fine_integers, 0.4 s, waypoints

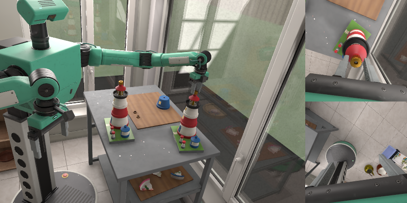R 413 -358 427, 0 0 -100, 0 -100 0, 110. L 721 469 334, -1 0 -100, 56 83 0, 37. Base. Camera 874 -805 945, -27 83 -50, 93 36 11
41295,-35847,42651,-31408,-3,32,11000,72085,46913,33426,-9206,-29934,-4,3664,0,0,0

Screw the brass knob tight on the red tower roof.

41285,-35837,42671,-31413,-2,26,11000,72059,46911,33471,-12840,-28593,-36,2264,-12,-1,-3
